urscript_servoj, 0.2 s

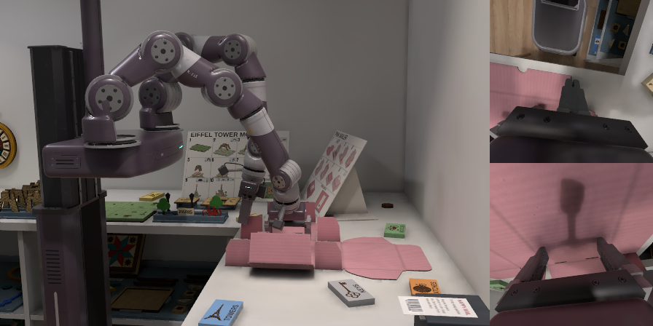R joints -21 50 59 43 52 29 -115, 451 57 779, 0 41 -91, -100 0 0, 94. L joints -12 35 46 94 8 18 3, 315 127 823, -22 0 -97, 1 100 0, 2. Torso joints 764. Base. Camera 551 -1348 1208, -15 98 -15, 99 15 -2
servoj([-0.3751, 0.8740, 1.0285, 0.7425, 0.9089, 0.5099, -2.0065]) # right
rq_move(1) # right
servoj([-0.2010, 0.6142, 0.8001, 1.6432, 0.1382, 0.3080, 0.0521]) # left
rq_move(249) # left
set_torso([0.764])
set_base([0.000, 0.000, 0.0000])

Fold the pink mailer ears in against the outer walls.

servoj([-0.3779, 0.8922, 1.0299, 0.7297, 0.9168, 0.5033, -2.0135]) # right
rq_move(0) # right
servoj([-0.1873, 0.6244, 0.7492, 1.6060, 0.1051, 0.3851, 0.0733]) # left
rq_move(245) # left
set_base([0.000, 0.000, 0.0002])
